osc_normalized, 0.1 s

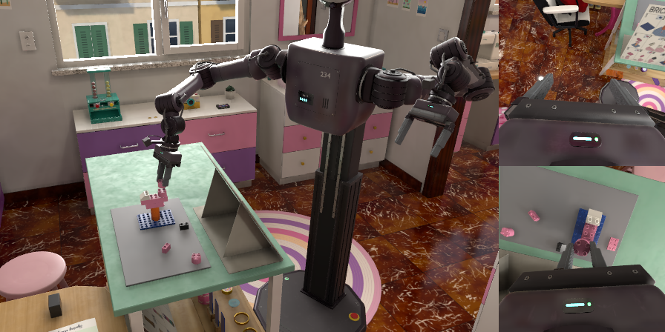R 504 -361 173, 27 -4 -96, -17 -99 0, 30. L 258 416 467, 56 -11 -82, -34 -94 -10, 110. Base. Camera 1404 782 961, -69 -57 -45, -64 76 2

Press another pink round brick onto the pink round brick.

[-0.005, -0.017, -0.010, -0.002, 0.001, -0.006, 0.65, 0.000, 0.000, 0.000, 0.000, 0.000, 0.000, -1.00, 0.000, 0.000, 0.000]
